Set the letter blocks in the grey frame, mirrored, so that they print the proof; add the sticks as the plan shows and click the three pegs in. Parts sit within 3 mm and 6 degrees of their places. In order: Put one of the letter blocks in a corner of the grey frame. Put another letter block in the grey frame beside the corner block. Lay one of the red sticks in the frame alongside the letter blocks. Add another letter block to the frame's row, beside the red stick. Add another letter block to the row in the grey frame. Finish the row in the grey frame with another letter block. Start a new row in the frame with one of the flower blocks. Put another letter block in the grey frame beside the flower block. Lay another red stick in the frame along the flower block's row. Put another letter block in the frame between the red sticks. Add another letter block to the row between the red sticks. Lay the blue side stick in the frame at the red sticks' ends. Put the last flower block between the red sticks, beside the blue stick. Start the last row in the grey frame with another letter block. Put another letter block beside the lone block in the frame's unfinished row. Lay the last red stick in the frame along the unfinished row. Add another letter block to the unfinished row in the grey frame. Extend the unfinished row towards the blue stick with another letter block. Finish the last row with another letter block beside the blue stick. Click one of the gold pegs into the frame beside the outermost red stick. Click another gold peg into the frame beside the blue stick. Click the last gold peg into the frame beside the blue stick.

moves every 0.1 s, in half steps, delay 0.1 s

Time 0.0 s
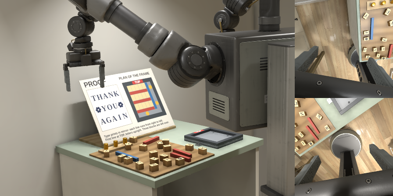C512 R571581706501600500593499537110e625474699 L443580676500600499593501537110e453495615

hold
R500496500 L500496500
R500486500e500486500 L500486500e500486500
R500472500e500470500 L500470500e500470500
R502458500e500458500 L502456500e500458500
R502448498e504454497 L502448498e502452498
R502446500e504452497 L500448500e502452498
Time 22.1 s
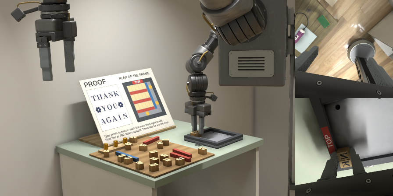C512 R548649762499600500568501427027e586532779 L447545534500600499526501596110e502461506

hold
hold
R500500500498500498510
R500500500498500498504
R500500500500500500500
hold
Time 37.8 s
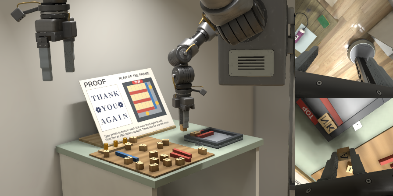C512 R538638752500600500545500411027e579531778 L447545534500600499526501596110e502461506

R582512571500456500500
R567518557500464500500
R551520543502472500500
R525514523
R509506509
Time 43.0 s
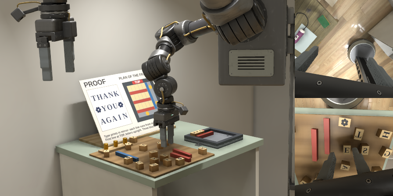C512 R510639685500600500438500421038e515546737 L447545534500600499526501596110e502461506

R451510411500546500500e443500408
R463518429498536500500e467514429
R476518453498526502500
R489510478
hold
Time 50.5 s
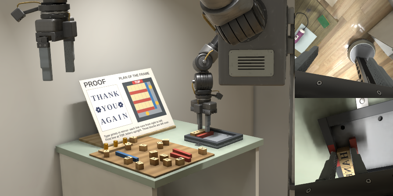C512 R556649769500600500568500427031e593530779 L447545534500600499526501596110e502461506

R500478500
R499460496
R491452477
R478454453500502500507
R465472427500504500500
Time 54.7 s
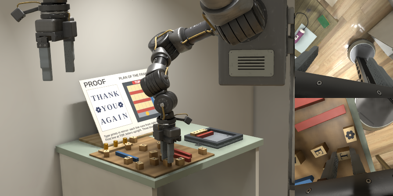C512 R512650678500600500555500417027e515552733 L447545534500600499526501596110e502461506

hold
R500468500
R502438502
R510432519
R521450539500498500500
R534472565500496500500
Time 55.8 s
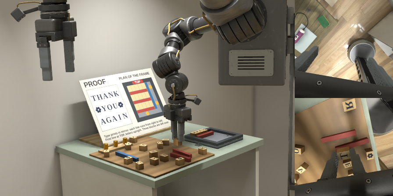C512 R526638706500600500559500419027e535540760 L447545534500600499526501596110e502461506

R557498608500494500500
R555500608500496500500
R557500608500496500500
R556500610500496500500
R555500608502494500500
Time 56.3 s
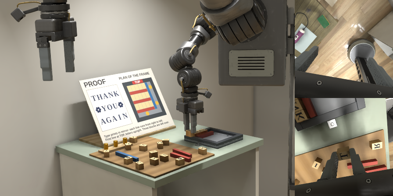C512 R540638733500600499563500422027e569534776 L447545534500600499526501596110e502461506

R554500610502494500500
R555500608502494500500
R557500608500494500500
R554506602
R549512593502496500500
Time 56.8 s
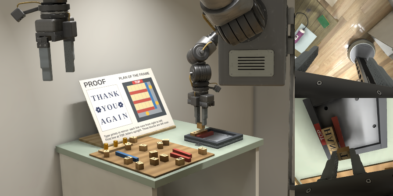C512 R554638760500600500566500425027e597527779 L447545534500600499526501596110e502461506

R539518576502496500500
R529520558
R514514530
hold
R500500500
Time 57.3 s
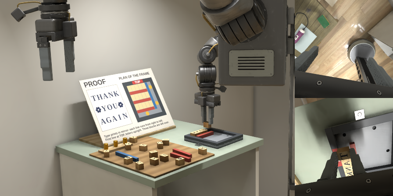C512 R560642772500600500567500426027e602526778 L447545534500600499526501596110e502461506

hold
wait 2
R500504500
R498508498500498500500
R498510498
R500512500
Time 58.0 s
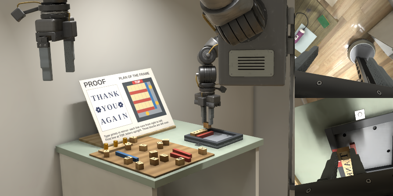C512 R560643772500600500568500427027e601527778 L447545534500600499526501596110e502461506

R502512500
R502512500
R500512500
R500512500
R500512500
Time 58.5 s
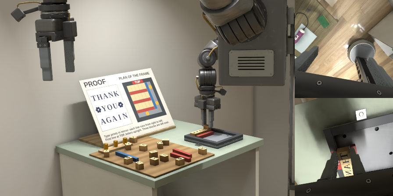C512 R560646772500600500568500427027e599528778 L447545534500600499526501596110e502461506

R500512500
R500512500
R498508500e490502501
R498504500e490500501
R496502499e490500501
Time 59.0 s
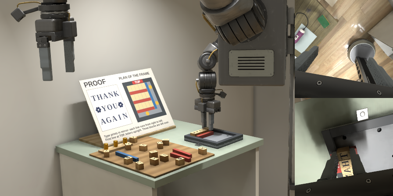C512 R560649772500600500568500427027e597529779 L447545534500600499526501596110e502461506

hold
R496500499
hold
hold
R502500500500500500510
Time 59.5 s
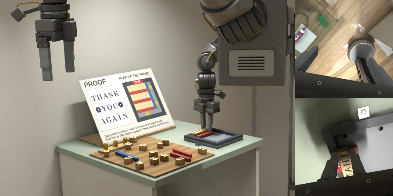C512 R559649772500600500568500427027e596529779 L447545534500600499526501596110e502461506

R502500500500500500504
hold
hold
hold
R500486500
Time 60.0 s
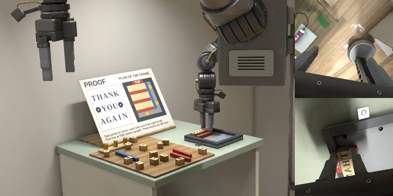C512 R559649772500600500568500427031e596529779 L447545534500600499526501596110e502461506

R500468498
R489454489500506500500
R475450475500514500507
R455464456500522500500
R439482440498530500500
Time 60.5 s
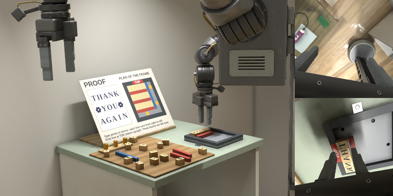C512 R555639767499600500561501421038e598526779 L448545534500600499526501596110e502461506

R425496428498538500500
R416500419498542500500
R412500412500544500500e384520491
R413500410500546500500
R414500412500546500500
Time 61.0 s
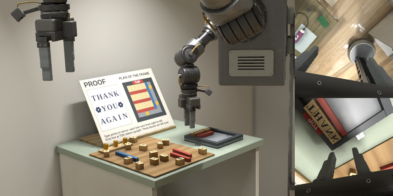C512 R535639747500600500530500405038e574531777 L447545534500600499526501596110e502461506

R414500412498546500500
R414500414498546500500
R414500414500546500500e383518451
R414500412500546500500
R414498412500546500500
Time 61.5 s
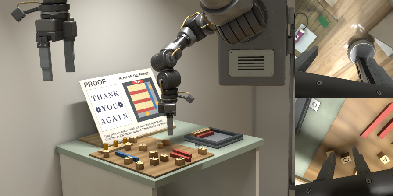C512 R513639725500600500490500400038e545537766 L447545534500600499526501596110e502461506

R414498412498544500500
R414500414500544500500
R414500414500544500500
R416500415500546500500
R418502417500544500500
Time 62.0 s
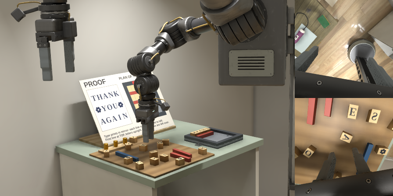C512 R492639703500600500453500412038e522542748 L447545534500600499526501596110e502461506

R421506421500540500500e434512415
R434514433500534502500e447512425
R448520449500528502500e462516437
R470518470500516502500
R486506486
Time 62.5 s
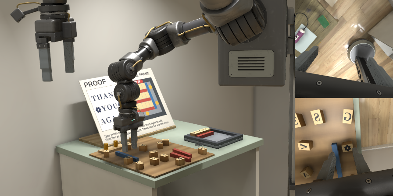C512 R476642688500600500431500428038e511546731 L447545534500600499526501596110e502461506

R498502498500502500500
hold
hold
hold
R500502500
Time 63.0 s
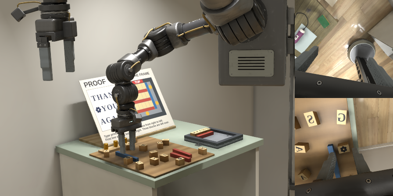C512 R476642688500600500430500429038e510546730 L447545534500600499526501596110e502461506

R500518502
R500534502
R502538502
R500528502
R500518500
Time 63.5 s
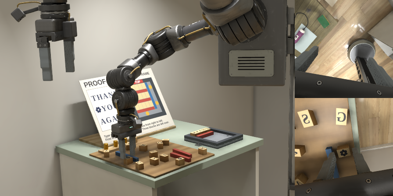C512 R476649688500600500430500429038e511550728 L447545534500600499526501596110e502461506

hold
R500502500
hold
R500500500500500500462
R500500500
hold
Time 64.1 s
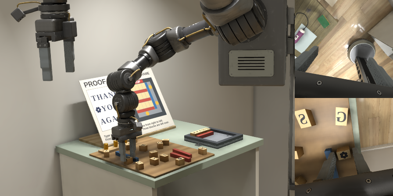C512 R476650688500600500430500429037e511551728 L447545534500600499526501596110e502461506

hold
hold
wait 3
R500466500
R504436502
R516430514500510500500
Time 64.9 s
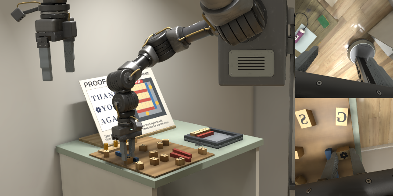C512 R476646688500600500430500429027e511547730 L447545534500600499526501596110e502461506

R539452529500522500500
R561476546500536500500
R579492563498546500500
R591500574498554498500
R599500579498560498500
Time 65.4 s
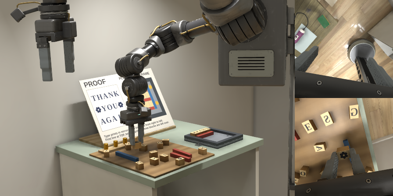C512 R489638699499600500413499450027e523545747 L447545534500600499526501596110e502461506

R601500577500560500500e590494582
R601500577500560500500
R601500579500560500500
R602500582498562498500
R602500582498560498500
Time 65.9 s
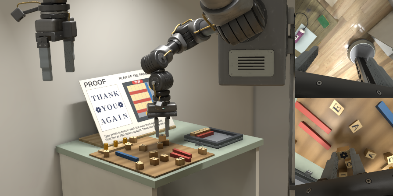C512 R514638719499600500400499501027e549544767 L447545534500600499526501596110e502461506

R601500579500560500500
R599500579500560500500
R599500579500560500500
R595504575500556500500
R586512568500552500500
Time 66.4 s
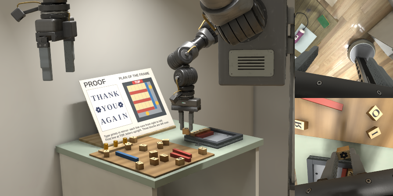C512 R539638739500600500414500552027e580537777 L447545534500600499526501596110e502461506

R570518555500542500500
R551520543500532500500
R529514524
R511506509500506500500
hold
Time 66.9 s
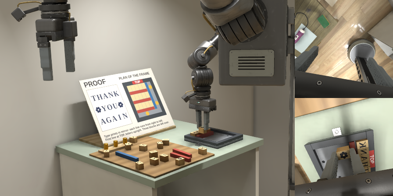C512 R553642750500600500432500573027e593534778 L447545534500600499526501596110e502461506

hold
hold
R500502498
R500504498
R500508498
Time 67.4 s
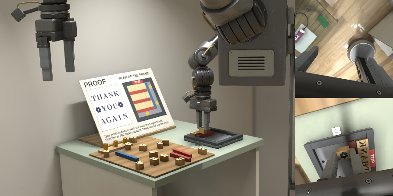C512 R553642750500600500432500573027e593534778 L447545534500600499526501596110e502461506

R498510500
R500512500
R500512500
R502512500
R500512500
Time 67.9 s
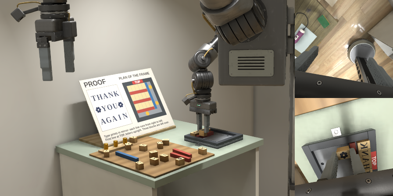C512 R553645750500600500432500573027e592536778 L447545534500600499526501596110e502461506

R500512500
R500512500
R500512500
R500512500
R500510500
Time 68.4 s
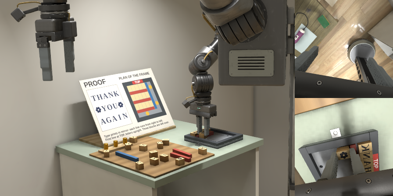C512 R553648750500600500432500573027e591537778 L447545534500600499526501596110e502461506

R498508502
R496504501
R494502503
R494500503
hold
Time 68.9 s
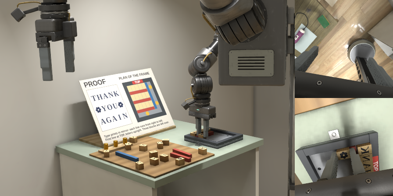C512 R552649750500600500432500573027e590538777 L447545534500600499526501596110e502461506

hold
hold
R500500500500500500510
R500500500500500500504
hold
hold
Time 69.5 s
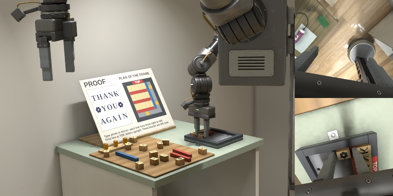C512 R551649750500600500432500573037e590538777 L447545534500600499526501596110e502461506

hold
hold
R500492500
R500474500
R492458497
R473448492500504500500e487478504
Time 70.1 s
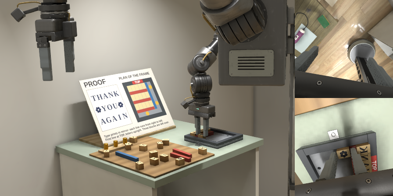C512 R551646750500600500432500573031e591536778 L447545534500600499526501596110e502461506

R449454485500510500507
R424474482500514500500
R406494478498516498500
R392500474498518500500
R385500471500520500500
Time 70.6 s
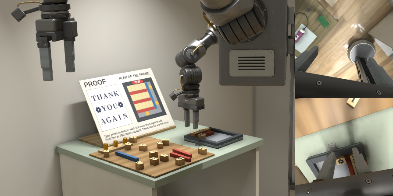C512 R535639746500600500440500580038e575538776 L447545534500600499526501596110e502461506

R387500471502522500500
R385500471500522500500e393516466
R387498471500520500500
R383498471500520500500
R385500471500520500500
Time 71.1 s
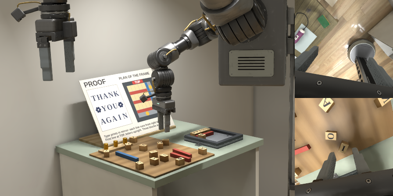C512 R506639739500600500455500589038e549543767 L447545534500600499526501596110e502461506

R388502474502520500500
R394506474502518500500
R404510476502518502500
R426516480500514502500
R449518487500510502500
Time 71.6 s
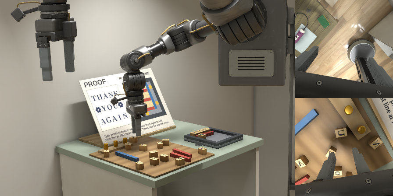C512 R480640732500600500471500596038e529546753 L447545534500600499526501596110e502461506

R476514495
hold
R502500502
hold
R500500500
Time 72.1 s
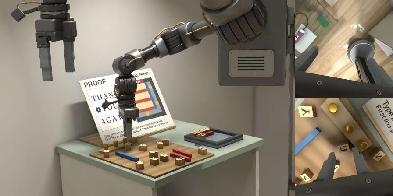C512 R475642731500600500474500596038e527547750 L447545534500600499526501596110e502461506

R498514500
R498532498
R500538498500502500500
R500532500e495512489
R502520502
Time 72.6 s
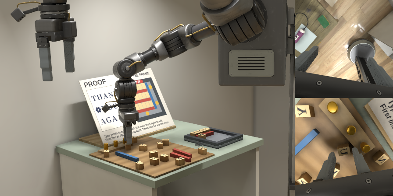C512 R475648731500600500474500597038e526551748 L447545534500600499526501596110e502461506

R500508500
R500504498
hold
hold
R500498500500500500462
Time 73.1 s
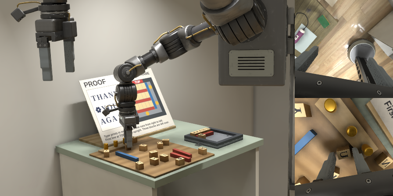C512 R475650731500600500475500597038e526551747 L447545534500600499526501596110e502461506

hold
hold
R500500500
hold
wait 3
R500468500
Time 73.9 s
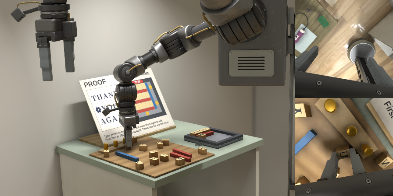C512 R475650731500600500475500597027e526551747 L447545534500600499526501596110e502461506

R504438501
R521432507500496500500
R547452512500492498500
R574476520500488498500
R595492526500484500500
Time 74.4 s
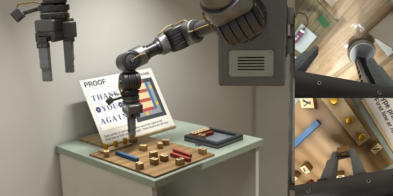C512 R483638733500600501470499595027e533544757 L447545534500600499526501596110e502461506

R613500533498480500500
R621500534498480500500e597482561
R625500534500480498500
R625500532500478498500
R623500532500478498500
